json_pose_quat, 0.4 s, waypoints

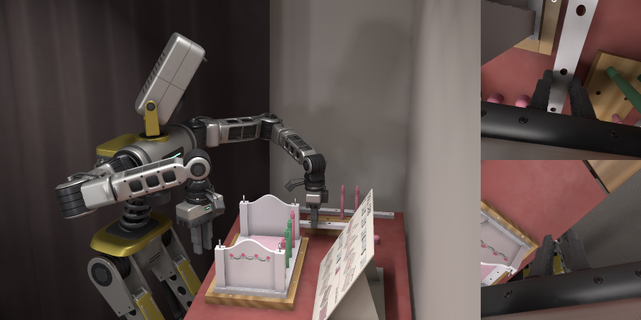R 411 -350 282, 0 1 -100, -28 -96 -1, 21. L 456 304 74, 1 0 -100, -26 97 0, 25. Base. Camera 1107 -1484 951, -43 84 -32, 89 45 -3
{"right": {"position": [0.411, -0.350, 0.282], "rotation": [0.005, -0.990, 0.142, 0.001], "gripper": 0.021}, "left": {"position": [0.456, 0.304, 0.074], "rotation": [0.002, -0.130, 0.992, -0.002], "gripper": 0.025}, "base": [0.000, 0.000, 0.000]}

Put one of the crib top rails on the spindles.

{"left": {"position": [0.454, 0.291, 0.217], "rotation": [0.002, -0.188, 0.982, -0.002], "gripper": 0.000}}
